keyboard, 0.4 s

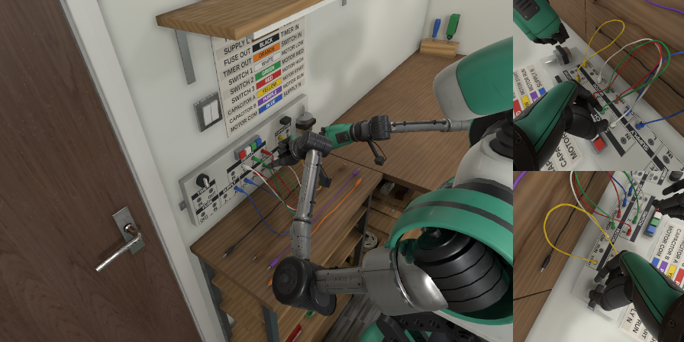R 183 670 978, -16 45 88, -95 17 -26, 7, tips 15 31 124, 16 63 125, 6 43 74, -10 40 66, -21 39 60. L -6 625 807, -82 52 25, -46 -33 -82, 8, tips 16 -30 125, 15 -63 126, 6 -44 69, -10 -40 62, -22 -39 56. Base. Camera 831, -6 63 78, 100 9 0

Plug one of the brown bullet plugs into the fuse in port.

R> d16 f18 s1 i1 e9 j7 L> a7 f12 s39 i10 q13 j3 middle 0 1 2 ring 0 0 1 little 1 0 2
